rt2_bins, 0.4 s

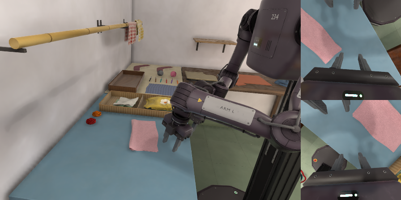R 372 -1 72, 21 -2 -98, 67 -73 16, 46. L 452 110 72, 16 -13 -98, -65 73 -20, 46. Base. Camera 557 754 547, -2 -91 -40, -100 0 6

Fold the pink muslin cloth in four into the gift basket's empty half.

0 125 133 128 129 131 122 147 127 129 128 131 130 122 140 128 128 128
